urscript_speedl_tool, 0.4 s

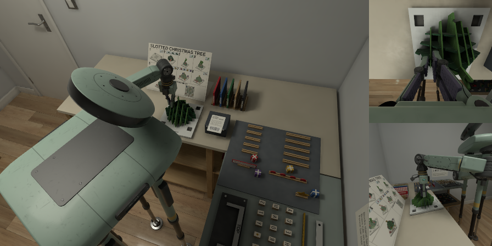R -163 979 958, 0 100 0, 94 0 -33, 9. Base. Camera 1097, -7 77 63, 100 9 0

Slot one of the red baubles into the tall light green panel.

speedl(in_tool([0.000, 0.000, -0.032, 0.00, 0.00, 0.00]), a=5)
rq_move(236)
set_base([0.000, 0.000, 0.000])
